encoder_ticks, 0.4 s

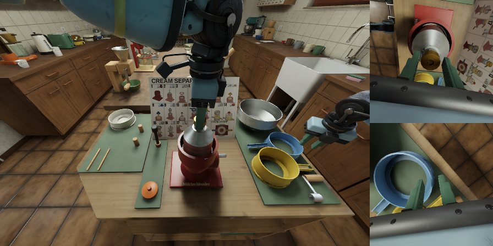R joints 129 73 -105 94 -96 78 52, 523 -503 891, 15 -10 -98, -50 -86 1, 28. L joints 165 -2 -121 82 -37 75 147, 467 -40 1072, -1 1 -100, 100 -10 -1, 44. Torso joints 378. Base. Head 0 42. Camera 208 0 1287, 74 0 -67, 0 -100 0
3521,2878,849,3117,958,2937,2640,28,3926,2029,675,2975,1622,2907,3717,44,378,0,0,2048,2047,2525

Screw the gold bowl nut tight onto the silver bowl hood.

3521,2878,849,3117,958,2938,2640,28,3925,2030,675,2976,1621,2907,3715,0,379,0,0,2048,2047,2525
